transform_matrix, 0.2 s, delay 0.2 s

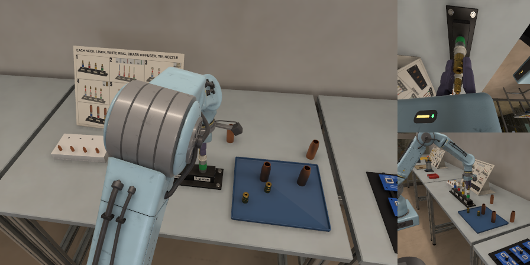R 561 -139 145, 0 0 -100, -98 -21 0, 17. Base. Camera 48 -173 717, 71 6 -70, 6 -100 -3
matrix: 0.211 -0.977 -0.002 0.561 -0.977 -0.211 0.003 -0.139 -0.003 0.001 -1.000 0.145; gripper: 0.017
base: 0.000 0.000 0.000

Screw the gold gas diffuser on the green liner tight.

matrix: -0.632 -0.775 -0.001 0.564 -0.775 0.632 -0.002 -0.132 0.003 0.000 -1.000 0.145; gripper: 0.000
